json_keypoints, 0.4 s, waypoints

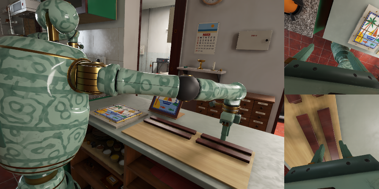R 507 -647 57, 0 0 -100, 99 -12 0, 47. L 400 304 294, 0 0 -100, 0 -100 0, 110. Base. Camera -279 -662 413, 82 50 -26, 53 -84 6
{"right": {"points": [507.9, -646.6, 177.4, 474.1, -642.6, 57.5, 540.8, -650.7, 57.2]}, "left": {"points": [400.4, 303.7, 414.2, 400.4, 238.7, 294.3, 400.2, 368.7, 294.2]}, "base": [0.0, 0.0, 0.000]}

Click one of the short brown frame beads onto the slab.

{"right": {"points": [507.8, -648.6, 152.9, 474.1, -644.8, 33.0, 540.8, -652.8, 32.9]}, "left": {"points": [400.1, 304.1, 414.2, 400.2, 239.0, 294.3, 400.0, 369.0, 294.2]}}
